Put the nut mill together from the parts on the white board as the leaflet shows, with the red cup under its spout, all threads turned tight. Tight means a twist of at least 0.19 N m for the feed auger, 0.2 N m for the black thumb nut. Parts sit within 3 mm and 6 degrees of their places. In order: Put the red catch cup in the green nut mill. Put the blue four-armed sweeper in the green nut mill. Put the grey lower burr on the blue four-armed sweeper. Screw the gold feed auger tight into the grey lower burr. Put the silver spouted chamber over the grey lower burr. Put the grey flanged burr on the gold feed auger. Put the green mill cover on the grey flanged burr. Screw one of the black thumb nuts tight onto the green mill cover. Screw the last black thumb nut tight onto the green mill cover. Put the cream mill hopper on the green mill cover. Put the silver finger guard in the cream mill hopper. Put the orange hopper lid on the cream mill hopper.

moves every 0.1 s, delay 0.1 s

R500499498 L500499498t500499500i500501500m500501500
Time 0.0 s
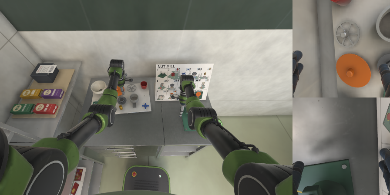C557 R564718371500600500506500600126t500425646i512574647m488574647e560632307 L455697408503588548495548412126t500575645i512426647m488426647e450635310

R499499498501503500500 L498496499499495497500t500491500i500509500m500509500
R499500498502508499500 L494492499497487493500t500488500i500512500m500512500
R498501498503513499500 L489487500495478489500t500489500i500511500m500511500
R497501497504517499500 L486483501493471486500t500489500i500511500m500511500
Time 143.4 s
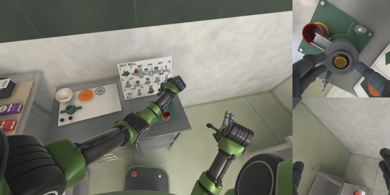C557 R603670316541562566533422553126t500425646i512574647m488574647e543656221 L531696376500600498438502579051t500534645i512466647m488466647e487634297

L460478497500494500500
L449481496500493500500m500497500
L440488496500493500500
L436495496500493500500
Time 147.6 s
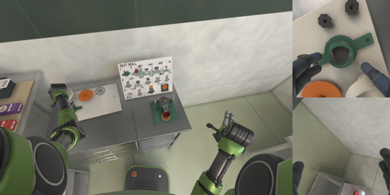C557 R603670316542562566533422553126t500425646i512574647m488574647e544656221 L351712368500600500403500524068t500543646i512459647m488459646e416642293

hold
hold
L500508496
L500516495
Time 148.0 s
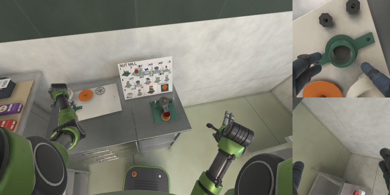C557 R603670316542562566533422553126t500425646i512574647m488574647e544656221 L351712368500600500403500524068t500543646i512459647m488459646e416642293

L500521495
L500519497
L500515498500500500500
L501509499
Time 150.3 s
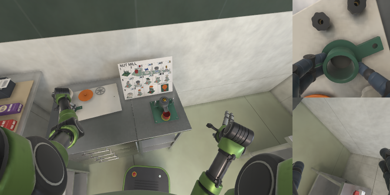C557 R603670316542562566533422553126t500425646i512574647m488574647e544656221 L351721367500600500403500524048t500533645i512468646m488469646e415641294

L501486499
L501482499
L501481499
L501485499
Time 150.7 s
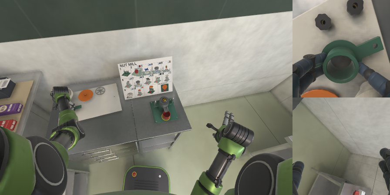C557 R603670316542562566533422553126t500425646i512574647m488574647e544656221 L351717367500600500403500524048t500533645i512468646m488469646e416642293

hold
hold
hold
L512494501500493500500
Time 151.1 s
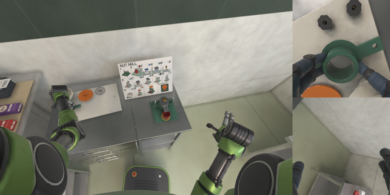C557 R603670316542562566533422553126t500425646i512574647m488574647e544656221 L351715367500600500403500524048t500533645i512468646m488469646e416642292

L524491503500485500500
L537489506500475500500
L544489508500468500500
L547490510500462500500
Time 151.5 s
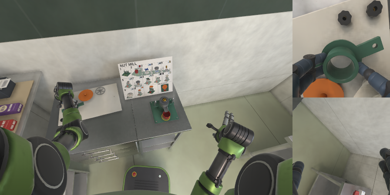C557 R604670316542562566533422553126t500425646i512574647m488574647e544656221 L360712369500600500400500503048t500533645i512468646m488469646e420643293

L548493512500459500500
L547496512500458500500
L546496513500458500500
L546498512500458500500
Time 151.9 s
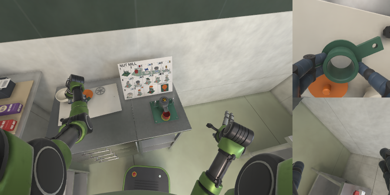C557 R603670316542562566533422553126t500425646i512574647m488574647e544656221 L376711373500600501411500455048t500533645i512468646m488469646e424640300

L546498512501458499500
L545500511502458499500
L543502511503458499500
L541506510505459498500
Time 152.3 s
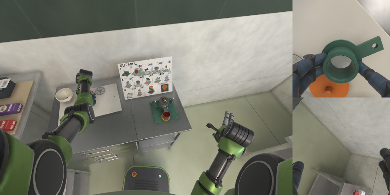C557 R603670316542562566533422553126t500425646i512574647m488574647e544656221 L392711378499600503445502416048t500533645i512468646m488469646e427633310

L539509509507459498500
L537509508507459497500
L535508509507459497500
L534503509505458496500
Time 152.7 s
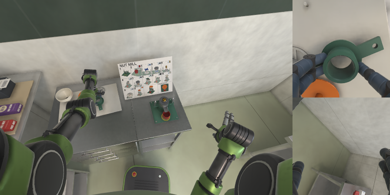C557 R603670316542562566533422553126t500425646i512574647m488574647e544656221 L406715382497599510493510401048t500533645i512468646m488469646e429629315

L534498509504458495500
L536491510501458495500
L539486510498459494500
L545483508496460494500
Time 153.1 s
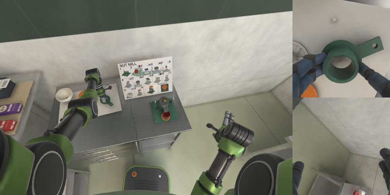C557 R603670316542562566533422553126t500425646i512574647m488574647e544656221 L418714386495599511544512411048t500533645i512468646m488469646e431628315

L550483504494462494500
L557484498495466495500
L560484492496470496500
L563482487498477497500
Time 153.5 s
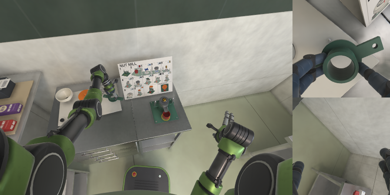C557 R603670316542562566533422553126t500425646i512574647m488574647e544656221 L436709388497600503579504439048t500533645i512468646m488469646e435630315

L563479486499483498500
L562478487500489499500
L562477489500493499500
L561477491500495499500
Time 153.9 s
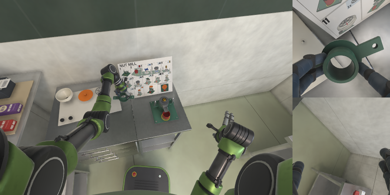C557 R603670316542562566533422553126t500425646i512574647m488574647e544656221 L458702384498600501590502456048t500533645i512468646m488469646e444640305

L562476492500496499500
L561477491
L561476491500498500500
L561477491500498500500
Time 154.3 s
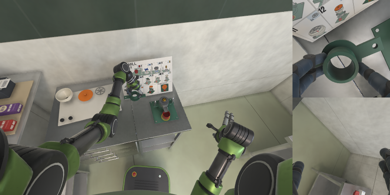C557 R603670316542562566533422553126t500425646i512574647m488574647e543656221 L481694381499600501592502460048t500533645i512468646m488469646e452642302

L562477492500497499500
L563480492500497499500
L563483491500497499500
L563491491500497500500
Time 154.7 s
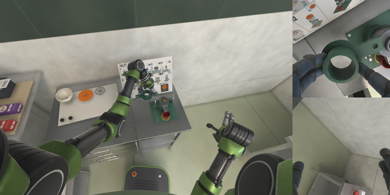C557 R603670316542562566533422553126t500425646i512574647m488574647e543656221 L503687379499600501593502464048t500533645i512468646m488469646e461640302

L561497491501497500500
L554505492
L546508493501498499500
L535510494
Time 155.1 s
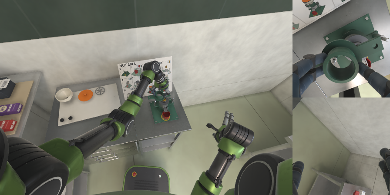C557 R603670316542562566533422553126t500425646i512574647m488574647e543656221 L524687377498600501594502467048t500533645i512468646m488469646e471637303

L526508495
L514505497500499499500
L506501498
hold
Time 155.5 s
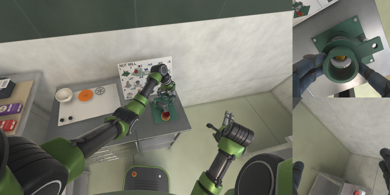C557 R603670316541562566533422553126t500425646i512574647m488574647e543656221 L533690376499600501595502468048t500533645i512468646m488469646e476634304

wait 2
Lt500485497
L498498499
L497498499
hold
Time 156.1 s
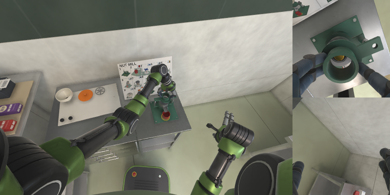C557 R603670316541562566533422553126t500425646i512574647m488574647e543656221 L533690376499600501595501468048t500533645i512468646m488469646e476634304

hold
hold
L497499499
L496501499
L496504499
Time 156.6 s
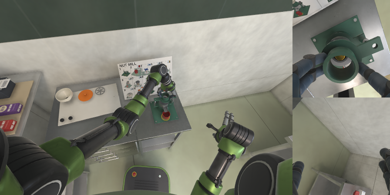C557 R603670316541562566533422553126t500425646i512574647m488574647e543656221 L533690376499600501595501468048t500533645i512468646m488469646e476634304

L498506498
L498508498
L499508499
L499508499
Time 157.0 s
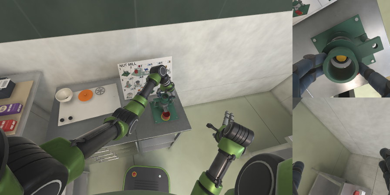C557 R603670316541562566533422553126t500425646i512574647m488574647e543656221 L532692376499600501595501468048t500533645i512468646m488469646e476635304

L499508499
L499508499
L499508499
L499507499
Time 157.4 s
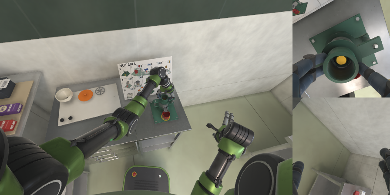C557 R603670316541562566533422553126t500425646i512574647m488574647e543656221 L532695376499600501595501468048t500533645i512468646m488469646e475634304

L499505498
hold
hold
hold
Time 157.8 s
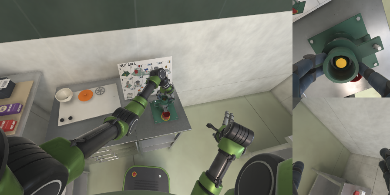C557 R603670316541562566533422553126t500425646i512574647m488574647e543656221 L532698376499600501595501468048t500533645i512468646m488469646e476634304

L499500499t500492499i500507499m500507499
Lt500499500i500501500m500501500
Lt500502500i500498500m500498500
Lt500503500i500497500m500497500
Lt500504500i500496500m500496500
Lt500505500i500495500m500495500
Lt500503500
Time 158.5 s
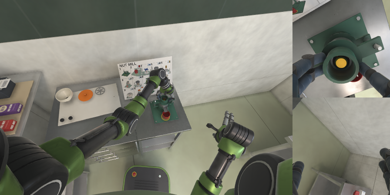C557 R603670316541562566533422553126t500425646i512574647m488574647e543656221 L532698376499600501595501468054t500536645i512465647m488466646e476634304

Lm500497500
Lt500501501
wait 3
L499495499
L499490498
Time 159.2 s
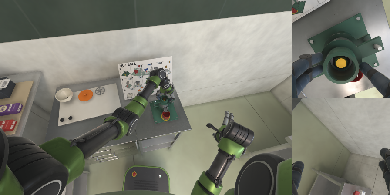C557 R603670316541562566533422553126t500425646i512574647m488574647e543656221 L532698376499600501595501468062t500540646i512461647m488462646e476634304

L499481498
L497476498t500496500i500504500m500504500
L487476497t500495500i500505500m500505500
L473480495500499500500t500495500i500505500
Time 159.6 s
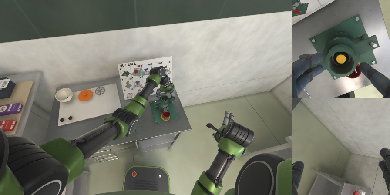C557 R603670316541562566533422553126t500425646i512574647m488574647e543656221 L532693376499600501595501468061t500540646i512461647m488462646e475635304

L458484492t500495500i500505500m500505500
L447486491t500495500i500505500m500504500
L440491490499499500500t500495499
L437496490t500498500
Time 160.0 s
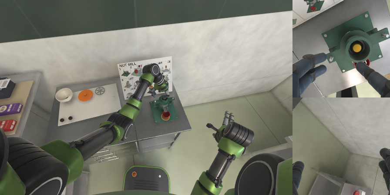C557 R603670316541562566533422553126t500425646i512574647m488574647e543656221 L519686374499600502595501469049t500533646i512467647m488468646e468641299

L436501490499499500500t500494499i500504500m500504500
L436505490500498500500t500500501i500501500m500501500
L437507490500497501500t500501500
L437508490499496501500
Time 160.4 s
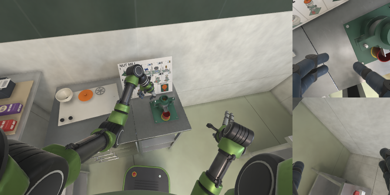C557 R603670316541562566533422553126t500425646i512574647m488574647e543656221 L497686370500600501596500471041t500529645i512471647m488471646e458647293

L437510490499494501500
L437512491500492500500
L438514491500491500500
L438514492500490500500
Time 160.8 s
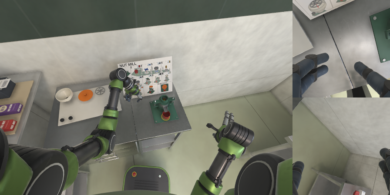C557 R603670316541562566533422553126t500425646i512574647m488574647e543656221 L475690367500600501597500477044t500531645i512471647m488470646e450651286

L438514492500489501500
L438515491500488501500
L439515491500489501500
L439515491500489500500
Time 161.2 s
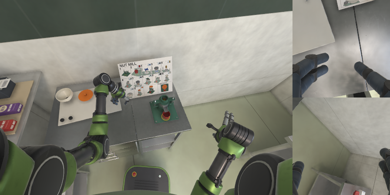C557 R603670316541562566533422553126t500425646i512574647m488574647e544656221 L453695364500600501600500490044t500531645i512471647m488470646e443653280

L438514491500490500500
L438513492500490501500
L438513491500490501500
L438513491500491501500
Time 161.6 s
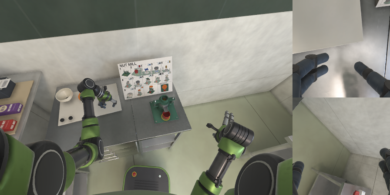C557 R603670316541562566533422553126t500425646i512574647m488574647e544656221 L430701361500600501600500504044t500531645i512471647m488470646e437654278

L438512491500492501500
L438511490500493501500
L438511490500493501500
L438510489500493500500
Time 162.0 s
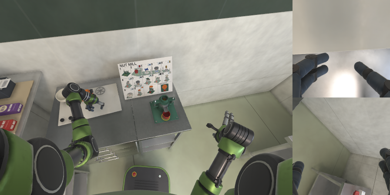C557 R603670316541562566533422553126t500425646i512574647m488574647e544656221 L408705358500600501599500514044t500531645i512471647m488470646e430653278

L438509489500495500500
L438509489500496500500
L439509489500496501500
L440510489500495501500
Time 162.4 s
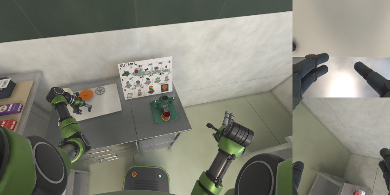C557 R603670316541562566533422553126t500425646i512574647m488574647e544656221 L386709354501600501598499521044t500531645i512471647m488470646e420649282

L444511490500495501500
L449512492500495501500
L458512494500496501500
L467511495500496501500
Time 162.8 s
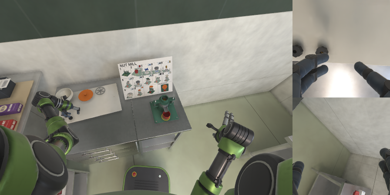C557 R603670316542562566533422553126t500425646i512574647m488574647e544656221 L365714351501600500596499527044t500531645i512471647m488470646e408642286

L481507496
hold
hold
L501498499
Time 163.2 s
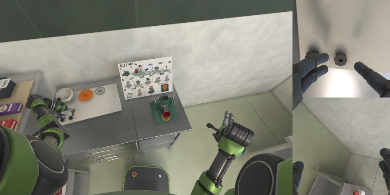C557 R604670316542562566533422553126t500425646i512574647m488574647e544656221 L356717349500600500595500530044t500531645i512471647m488470646e401637288

hold
hold
hold
L502499499
hold
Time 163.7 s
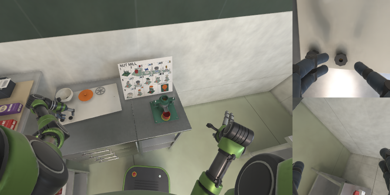C557 R603670316542562566533422553126t500425646i512574647m488574647e544656221 L356717350500600500595500530044t500531645i512471647m488470646e401637288

hold
L502499499
hold
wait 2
L501506496
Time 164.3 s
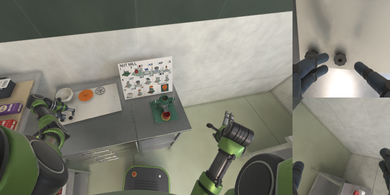C557 R603670316542562566533422553126t500425646i512574647m488574647e544656221 L357717350500600500595500530044t500531645i512471647m488470646e402637288

L502513494
L502517494
L501516496
L500512498500500500500
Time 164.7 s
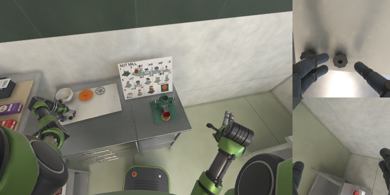C557 R603670316542562566533422553126t500425646i512574647m488574647e544656221 L357722348500600500595500530044t500531645i512471647m488470646e401637288

L501508499
L501503499
hold
hold
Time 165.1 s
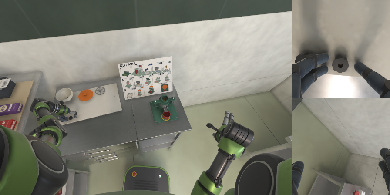C557 R603670316542562566533422553126t500425646i512574647m488574647e544656221 L357725348500600500595500530044t500531645i512471647m488470646e399635290

Lt500496500i500504500m500504500
Lt500495500i500505500
Lt500495500i500505500m500504500
Lt500495500i500505500m500504500
Lt500495500i500505500m500504500
Lt500495500i500505500m500504500
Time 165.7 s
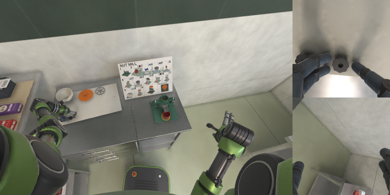C557 R603670316542562566533422553126t500425646i512574647m488574647e544656221 L357725348500600500595500530034t500526645i512476647m488474646e399635290

Lt500495500i500505500m500504500
Lt500495500i500505500m500504500
Lt500495500i500505500m500504500
Lt500501500i500501500m500504500
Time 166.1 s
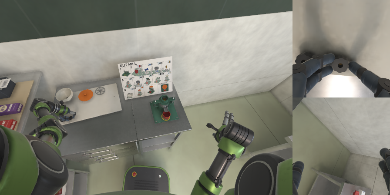C557 R603670316542562566533422553126t500425646i512574647m488574647e544656221 L357725348500600500595500530024t500520646i512481647m488479646e399635290

Lt500501500m500504501
Li500500499m500504500
Lm500505500
Lt500496499i500504499m500502499
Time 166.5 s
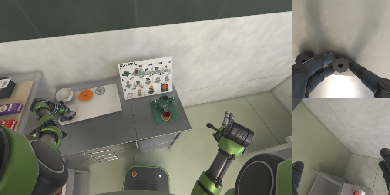C557 R603670316542562566533422553126t500425646i512574647m488574647e544656221 L357725348500600500595500530022t500521646i512481647m488483647e399635290

Lt500491497i500507498m500504498
Lt500487495i500510497m500507497
Lm500508497
L501497499t500492497i500508498m500506498
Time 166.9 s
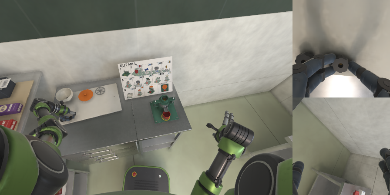C557 R603670316542562566533422553126t500425646i512574647m488574647e544656221 L357725348500600500595500530019t500519645i512482646m488484646e399635290

L501495499
L501491499
L501487499
L501483499
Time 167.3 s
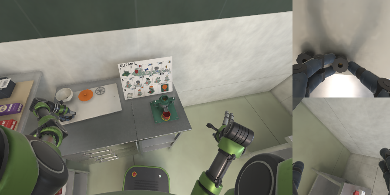C557 R604670316542562566533422553126t500425646i512574647m488574647e544656221 L357724348500600500595500530019t500519645i512482647m488484646e400636289

L501482499
L501487498
L501493498
hold
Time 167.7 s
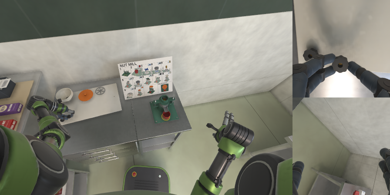C557 R603670316542562566533422553126t500425646i512574647m488574647e544656221 L357718348500600500595500530019t500519645i512482647m488484646e402638287

hold
L512494501
L524489501500501500500
L539484502500502500500
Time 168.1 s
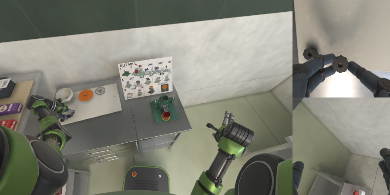C557 R604670316542562566533422553126t500425646i512574647m488574647e544656221 L359717348500600500595500530019t500519645i512482647m488484646e403639287

L548481502i500510497m500507498
L555481503500502501500t500491497i500511496m500508497
L559481504t500490497m500509497
L562481505t500489497i500512496
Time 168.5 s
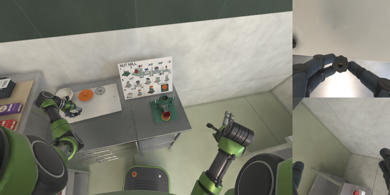C557 R603670316542562566533422553126t500425646i512574647m488574647e544656221 L375711350499600500596501528019t500519645i512482647m488484646e415647282

L562482505499501500500
L562483505
L562483505499499500500
L562485506500497500500
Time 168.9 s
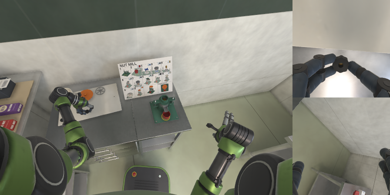C557 R603670316542562566533422553126t500425646i512574647m488574647e544656221 L397705352498600499596502527018t500519645i512483646m488485646e427653276

L563486507501495500500
L563488508501493500500
L563488509501492500500
L562489509500492500500
